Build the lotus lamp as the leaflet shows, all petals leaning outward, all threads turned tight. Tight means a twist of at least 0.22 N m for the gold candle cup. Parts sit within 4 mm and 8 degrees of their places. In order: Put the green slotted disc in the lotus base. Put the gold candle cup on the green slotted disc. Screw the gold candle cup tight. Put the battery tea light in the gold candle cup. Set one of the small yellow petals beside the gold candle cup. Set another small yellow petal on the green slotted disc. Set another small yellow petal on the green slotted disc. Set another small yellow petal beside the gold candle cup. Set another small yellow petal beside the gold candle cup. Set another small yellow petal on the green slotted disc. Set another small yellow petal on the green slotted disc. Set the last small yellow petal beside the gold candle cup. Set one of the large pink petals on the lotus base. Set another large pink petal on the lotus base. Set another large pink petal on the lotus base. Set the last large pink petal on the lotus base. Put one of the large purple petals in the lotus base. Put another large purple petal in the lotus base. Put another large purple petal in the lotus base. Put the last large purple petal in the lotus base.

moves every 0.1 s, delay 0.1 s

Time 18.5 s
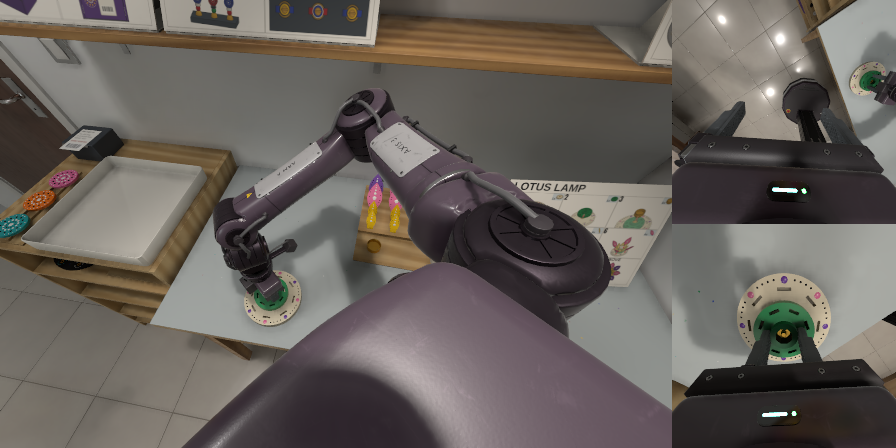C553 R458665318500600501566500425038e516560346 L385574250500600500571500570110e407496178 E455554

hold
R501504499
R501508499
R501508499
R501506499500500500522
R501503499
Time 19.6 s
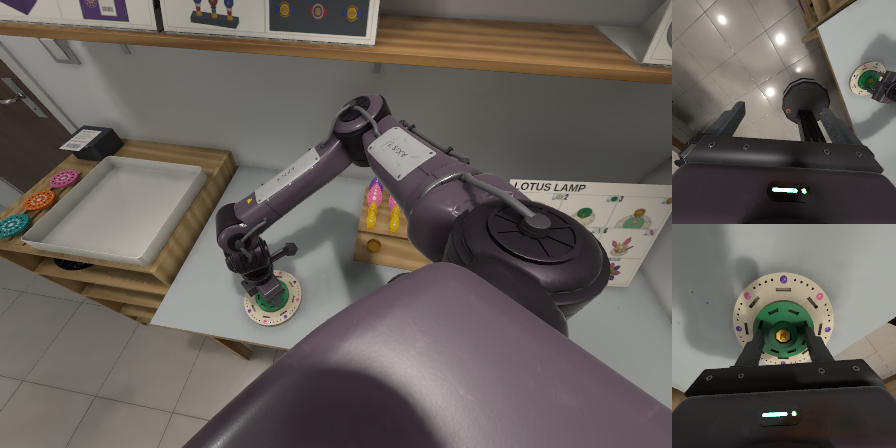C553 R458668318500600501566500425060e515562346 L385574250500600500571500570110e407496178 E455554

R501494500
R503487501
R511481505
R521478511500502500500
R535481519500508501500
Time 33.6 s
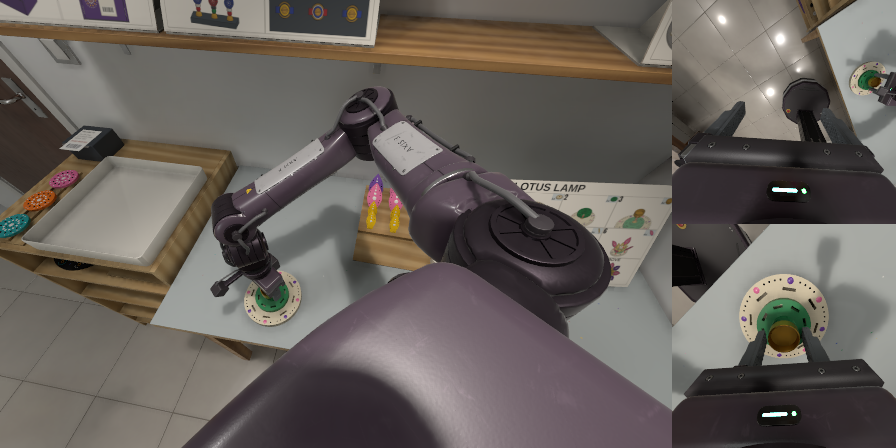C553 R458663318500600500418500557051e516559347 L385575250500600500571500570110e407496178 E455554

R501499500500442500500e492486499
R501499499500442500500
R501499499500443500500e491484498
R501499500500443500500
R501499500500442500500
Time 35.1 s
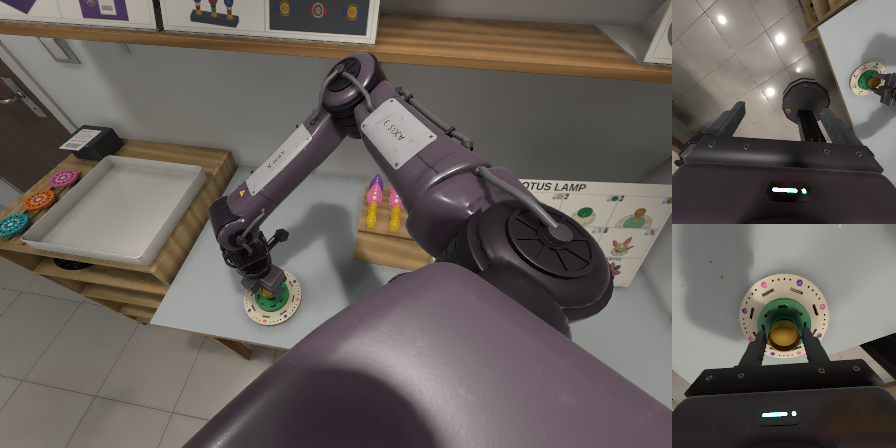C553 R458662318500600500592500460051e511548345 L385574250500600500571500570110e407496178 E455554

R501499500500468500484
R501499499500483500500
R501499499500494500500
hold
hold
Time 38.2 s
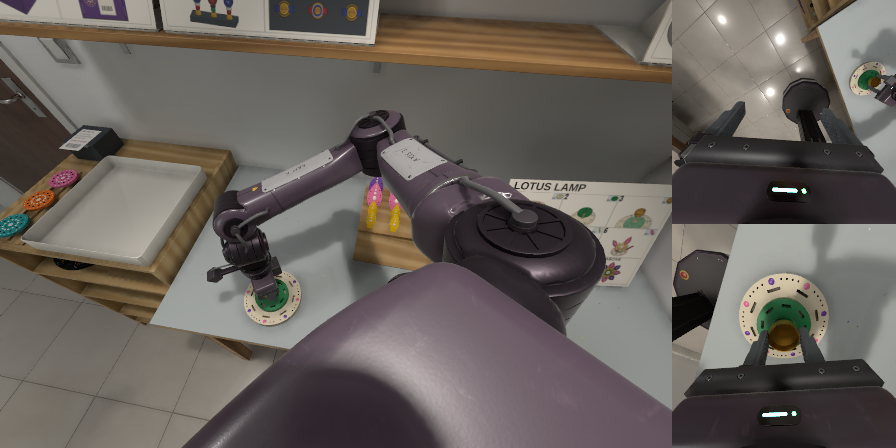C553 R458662318500600500468500595043e521568346 L385574250500600500571500570110e407496178 E455554

R500500499500558500500e496499499
R500500499500558500500e498499500
R500500499500556500500
R500500500500546500500
R500500500500532500510
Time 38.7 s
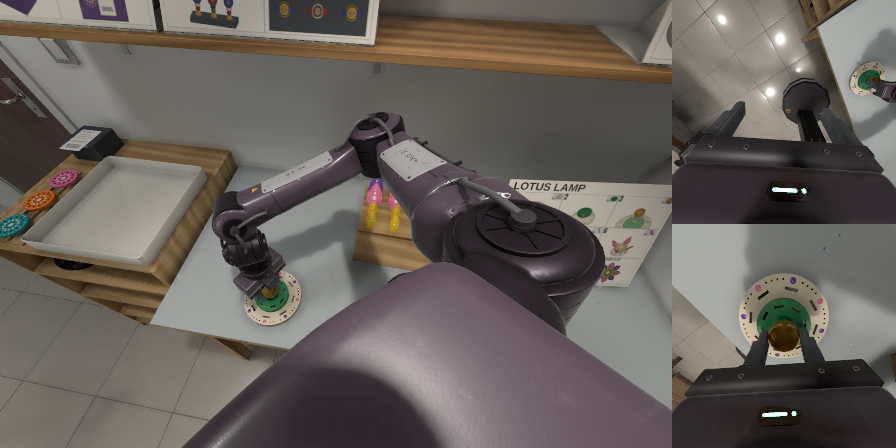C553 R458662318500600500568500573043e521569346 L385574250500600500571500570110e407496178 E455554

R500500500500517500508
R500500500500506500500
hold
hold
hold
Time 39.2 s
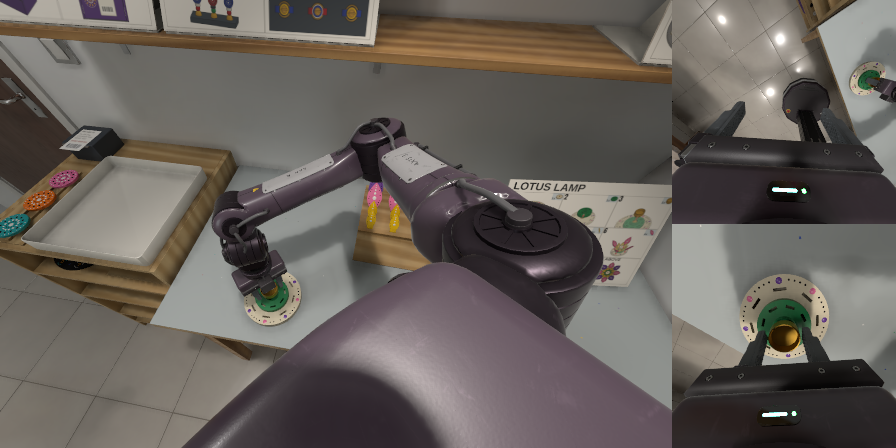C553 R457663318500600500583500556051e522571345 L385574250500600500571500570110e407496178 E455554

hold
hold
hold
R501499500500487500500e498495501
R501499500500473500500
R501499499500459500500
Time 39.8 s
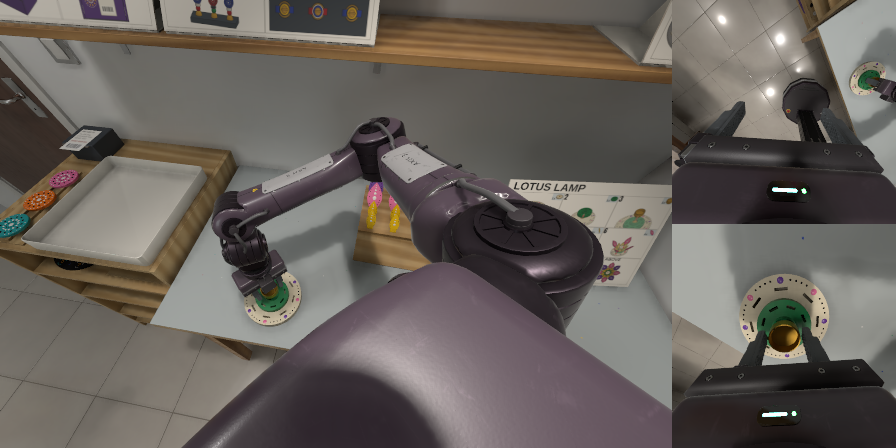C553 R458663318500600500578500563051e521570345 L385574250500600500571500570110e407496178 E455554

R502500499500448500500e495490502
R501499500500444500500
R501499500500442500500
R501499499500442500500e493487501
R502500499500442500500
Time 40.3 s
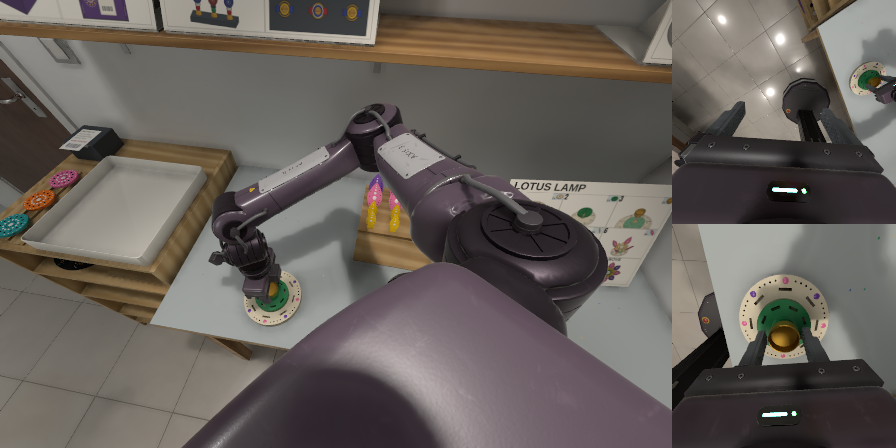C553 R458662318500600500493500600051e519565346 L385574250500600500571500570110e407496178 E455554

R501499500500443500500
R501499500500443500500e493487500
R501499500500442500500
R501499500500442500500
R501500499500443500500e492487499
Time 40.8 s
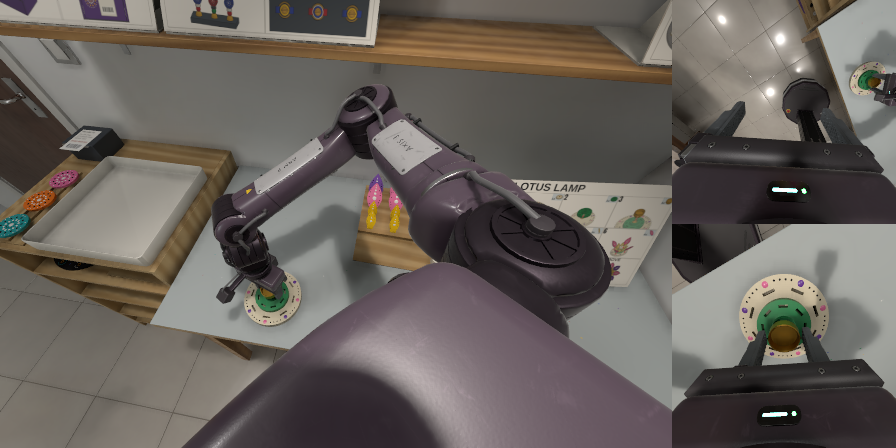C553 R458663318500600500407500537051e516558347 L385575250500600500571500570110e407496178 E455554

R501499499500442500500
R501499500500442500500
R500499500500443500500e490484497
R501499499500443500500
R501499500500442500500e495493499
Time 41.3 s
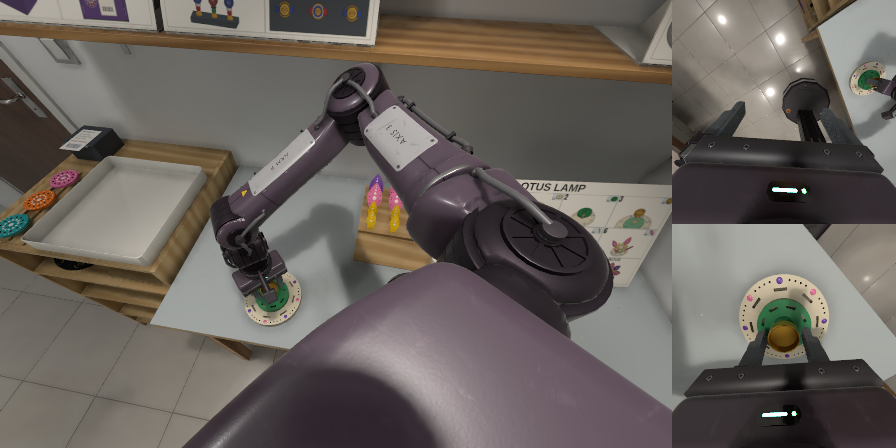C553 R458663318500600500425500434051e511550346 L385574250500600500571500570110e407496178 E455554

R501500500500442500500e500502501
R501500500500442500500e501502501
R502499500499443500500e500501501
R501499500500443500500e500501501
R501500500500442500500e498500500
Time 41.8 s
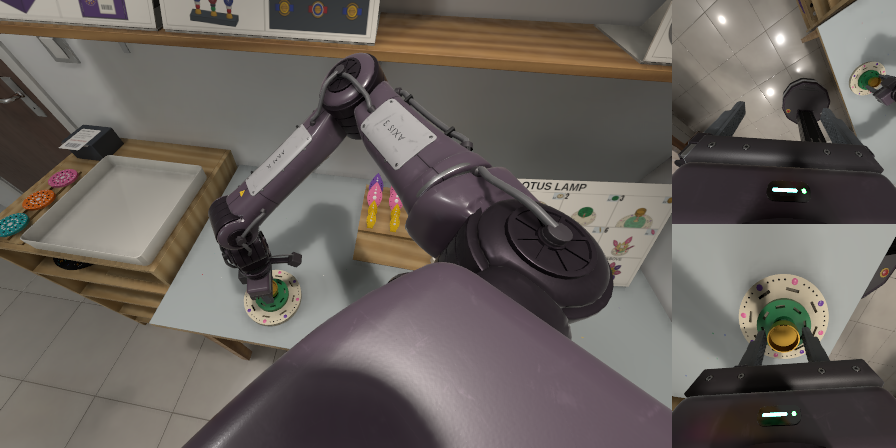C553 R458662318500600500527500404051e511548345 L385574250500600500571500570110e408495178 E455554

R501500499500442500500e499501500
R500499500500442500500e498498500
R501499500500444500500
R501499500500455500500
R502500499500468500484
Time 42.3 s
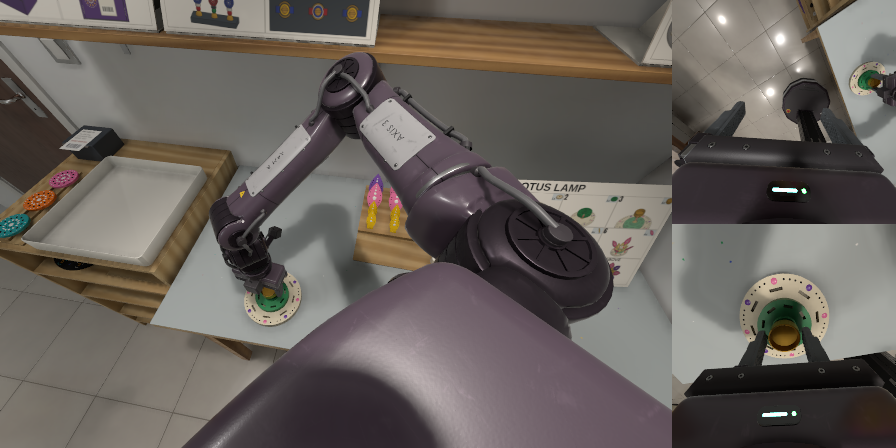C553 R458663318500600500598500481051e509547345 L385574250500600500571500570110e407496178 E455553

R501499499500483500500
R501499500500495500500
hold
hold
R501500500500500500500
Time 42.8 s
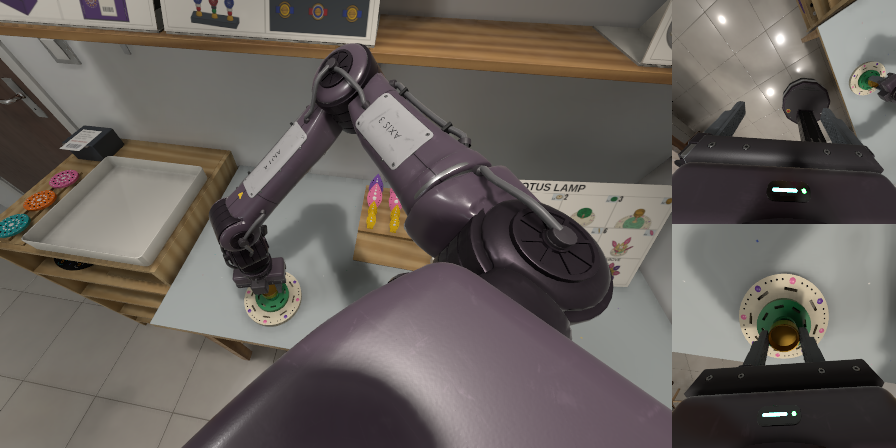C553 R458663318500600500599500511043e508544344 L385575250500600500571500570110e407496178 E455554

hold
hold
R501500500500512500490
R501500500500527500500
R501500500500541500500
R501500500500552500500
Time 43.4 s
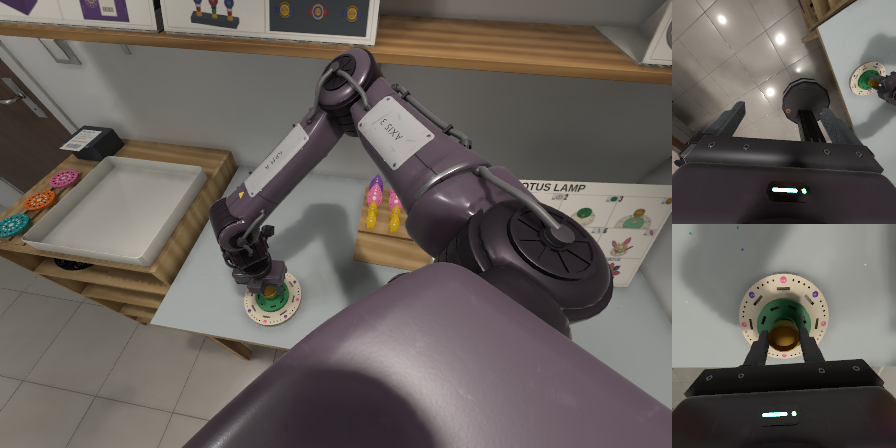C553 R458663318500600500599500483042e509546345 L385575250500600500571500570110e407496178 E455554

R501500500500557501500
R501500500500558501500
R501500500500558500500e505513501
R501500500500558500500
R501500499500558501500
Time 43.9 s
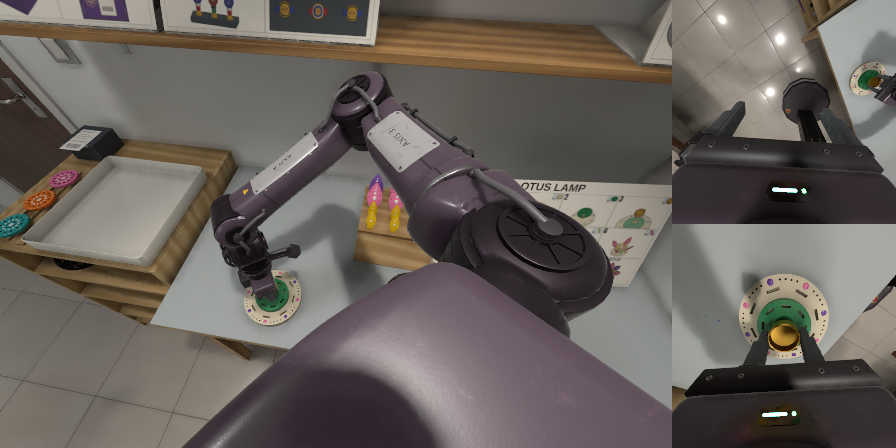C553 R458662318500600500530500405042e514554346 L385574250500600500571500570110e407496178 E455554

R501500499500558500500
R501500499500557500500
R501500499500557500500
R501500499500558500500e504511499
R501500499500558500500
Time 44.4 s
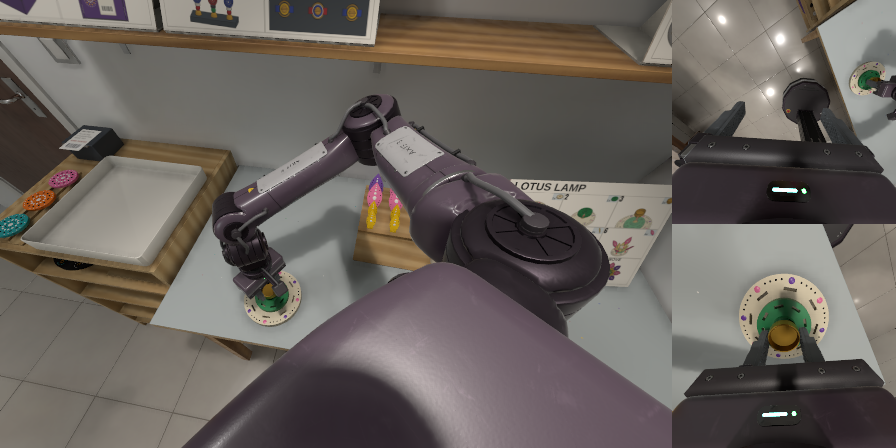C553 R458662318500600500428500431042e518562346 L385574250500600500571500570110e407496178 E455554

R501500499500558500500
R501500499500558500500
R501500499500557500500e501508498
R501500499500558500500e497500499
R501500499500558500500
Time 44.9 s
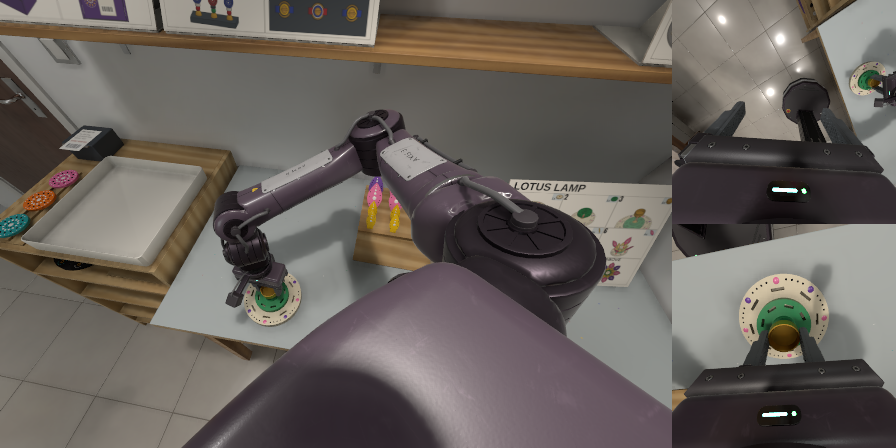C553 R458663318500600500406500535042e521568346 L385574250500600500571500570110e407496178 E455554

R501500499500557500500e497500499
R501500499500557500500e497498500
R501500499500558500500e497501499
R500500499500558500500e497501499
R500500499500558500500e498501499
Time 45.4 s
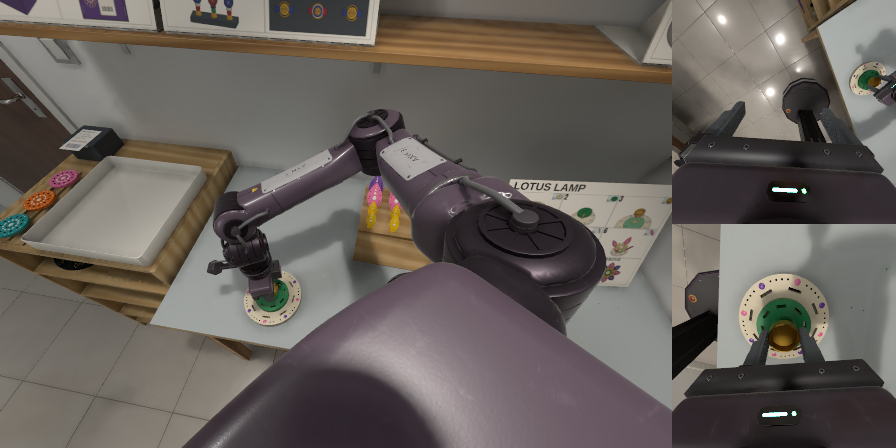C553 R458663318500600500490500599042e521568346 L385574250500600500571500570110e407496178 E455554

R500500499500558500500e498499500
R500500499500556500500
R501500500500545500500
R501500500500532500510
R501500500500518500509
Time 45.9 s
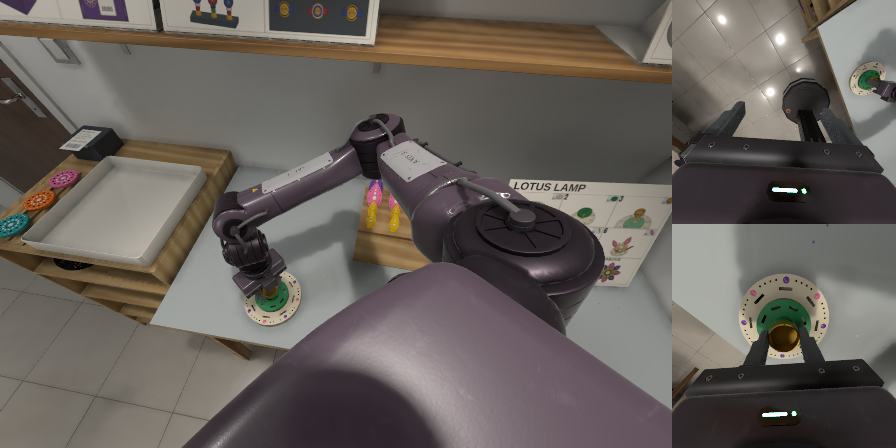C553 R458663318500600500576500564042e521569345 L385574250500600500571500570110e407496178 E455554

hold
hold
hold
hold
R501499499
hold
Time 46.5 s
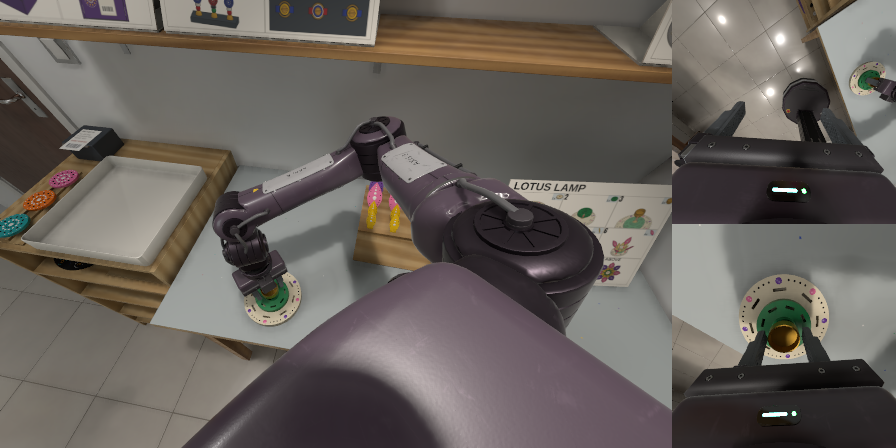C553 R458663318500600500583500556051e522570345 L385574250500600500571500570110e407496178 E455554

hold
hold
R501500500500488500500e497495501
R501500500500473500500
R501499500500459500500
R501499499500448500500
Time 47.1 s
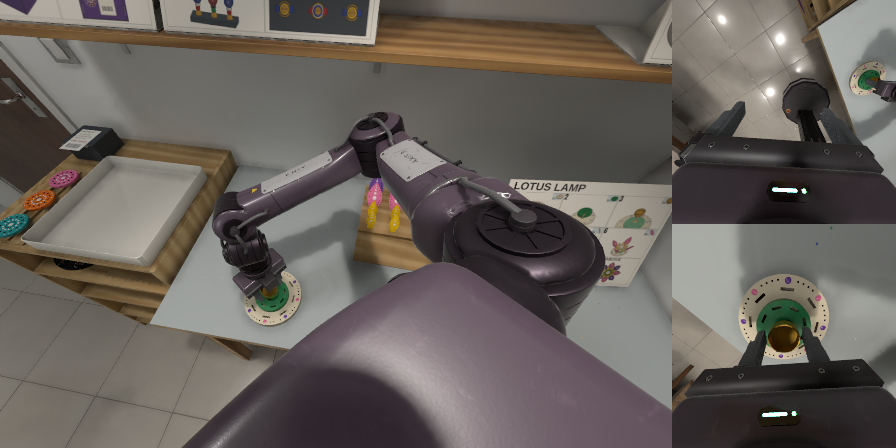C553 R458663318500600500563500577051e521569346 L385574250500600500571500570110e407496178 E455554

R501499499500443500500e492487501
R501499499500443500500
R501499500500443500500
R501500500500442500500e492488500
R501500500500442500500
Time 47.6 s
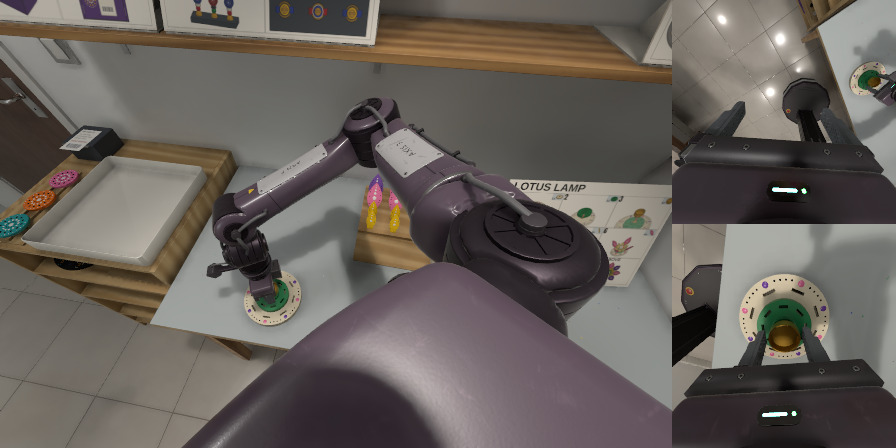C553 R458663318500600500461500592051e518563346 L385574250500600500571500570110e407496178 E455554

R501499500500443500500
R501499500500443500500e493486500
R501499500500442500500
R501499499500442500500
R501499499500442500500e491485498
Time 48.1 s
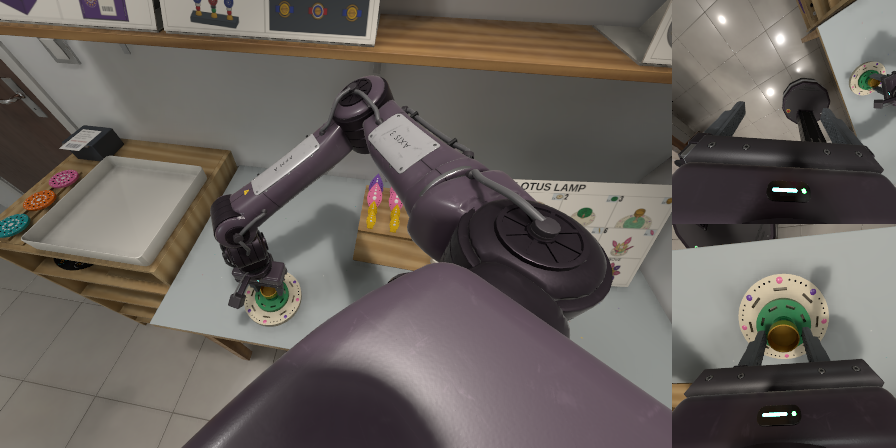C553 R458663318500600500400500505051e514555346 L385574250500600500571500570110e407496178 E455554

R501499500500442500500
R501499500500442500500
R502500500500443500500e495493499
R501499499500443500500e500501500 Le500500503
R501499500500443500500
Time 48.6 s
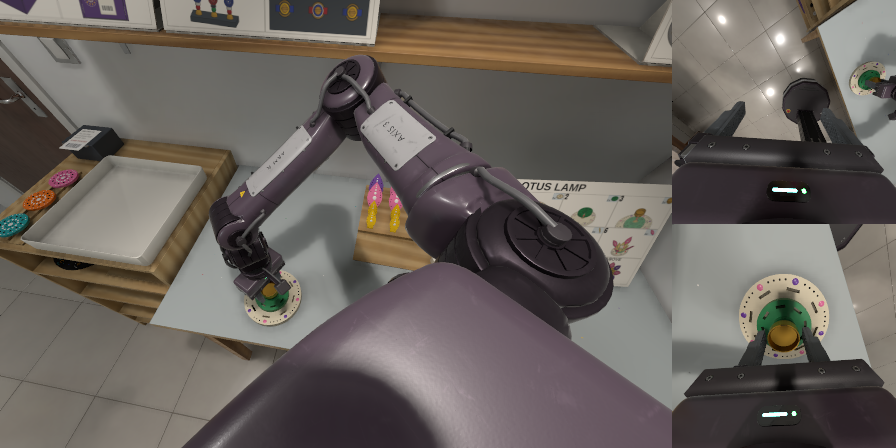C553 R458662318501600500451501413051e510548345 L385574250500600500571500570110e408495178 E455554

R501500500500442500500e500501500 Le499498504
R501500500499442500500
R501500500499443500500e499501500
R501499500500442500500e500501501
R502499500500442500500e499500500
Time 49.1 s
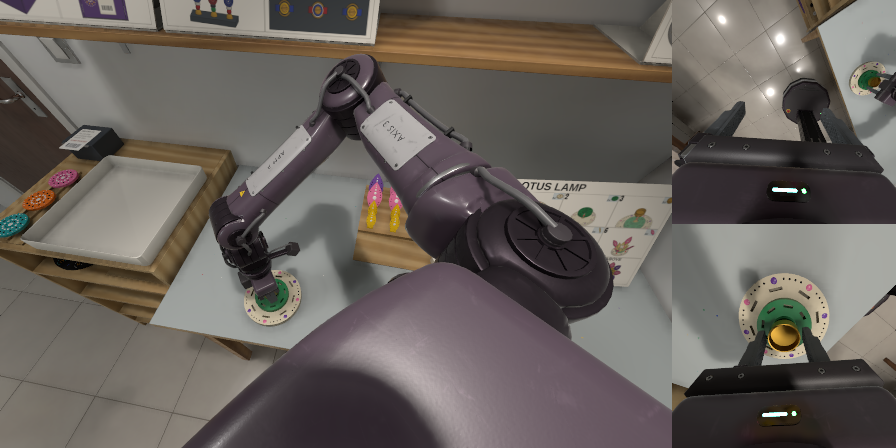C553 R458662318500600500557500418051e510548345 L385574250500600500571500570110e408495178 E455554

R501499500500442501500e499500500
R501500499500444500500e498499500
R501499499500455500500
R501499500500468500483
R501500500500483500500
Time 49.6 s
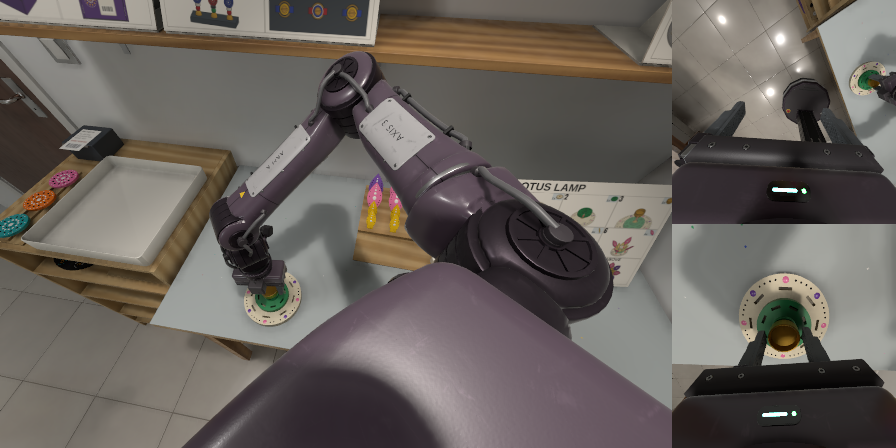C553 R458663318500600500600500502051e510547345 L385574250500600500571500570110e408495178 E455554

hold
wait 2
R501499500
hold
hold
R501499500500512500500
